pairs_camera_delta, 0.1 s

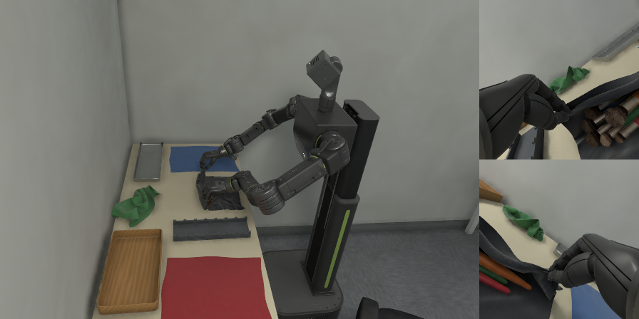R -181 47 1808, -48 85 22, -83 -36 -43, 0, tips 14 32 105, 18 42 105, 4 39 105, -11 38 102, -23 40 91. L -148 161 1622, -52 67 53, 85 40 33, 0, tips 12 -33 104, 19 -40 105, 7 -41 106, -11 -38 102, -24 -40 92. Base. Camera 1069, 7 -85 -52

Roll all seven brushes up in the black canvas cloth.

R: position x=+0 y=+0 z=+0 grip=+1 thumb thumb_x=+3 thumb_y=+31 thumb_z=-16 index index_x=-2 index_y=-17 index_z=-8 middle middle_x=+0 middle_y=-8 middle_z=-4 ring ring_x=+0 ring_y=+0 ring_z=+0 little little_x=+0 little_y=+0 little_z=+0 | L: position x=+5 y=+0 z=+0 rotation rx=+0.2 ry=-0.9 rz=+0.5 thumb thumb_x=+4 thumb_y=-27 thumb_z=-14 index index_x=-4 index_y=+16 index_z=-9 middle middle_x=-3 middle_y=+10 middle_z=-5 ring ring_x=+0 ring_y=+0 ring_z=+0 little little_x=+0 little_y=-1 little_z=+0 | base forward=+0 left=+0 turn_left=+0.0
